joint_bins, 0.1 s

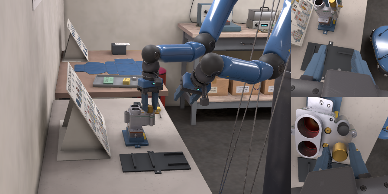R joints -15 26 70 0 -96 101, 572 -81 146, 0 0 -100, -100 -7 0, 35. L joints 12 23 82 47 -110 -109, 560 164 255, 0 -71 -71, -93 26 -26, 50. Torso joints 840. Base. Camera 1401 1511 746, -43 -85 -30, -89 45 2

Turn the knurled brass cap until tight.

128 128 128 127 129 85 96 128 128 128 128 128 128 136 128 128 128 128
